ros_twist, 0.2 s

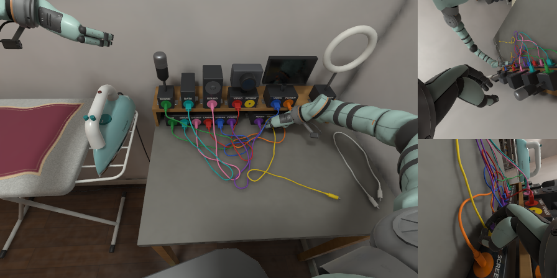R 527 -453 16, 43 -11 -90, 27 96 1, 0, tips 16 31 90, 16 45 92, 6 38 53. L 632 48 383, 53 -66 -53, 78 63 0, 20, tips 13 -23 105, 18 -55 105, 4 -56 105. Base. Head -19 46. Camera 113 -25 607, 58 -22 -78, -32 -95 3

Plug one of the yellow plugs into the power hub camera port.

right_twist: {linear: {x: -0.003, y: 0.006, z: 0.000}, angular: {x: 0.00, y: 0.00, z: 0.00}}
right_gripper: {position: 0.000}
right_thumb: {thumb_x: 0.000, thumb_y: 0.000, thumb_z: 0.000}
right_index: {index_x: 0.000, index_y: 0.000, index_z: 0.000}
right_middle: {middle_x: 0.000, middle_y: 0.000, middle_z: 0.000}
left_twist: {linear: {x: 0.001, y: -0.002, z: -0.001}, angular: {x: 0.00, y: 0.00, z: 0.00}}
left_gripper: {position: 0.020}
left_thumb: {thumb_x: 0.000, thumb_y: 0.000, thumb_z: 0.000}
left_index: {index_x: 0.000, index_y: 0.000, index_z: 0.000}
left_middle: {middle_x: 0.000, middle_y: 0.000, middle_z: 0.000}
cmd_vel: {linear: {x: 0.002, y: -0.001}, angular: {z: 0.00}}
head: {pan: 0.00, tilt: 0.00}
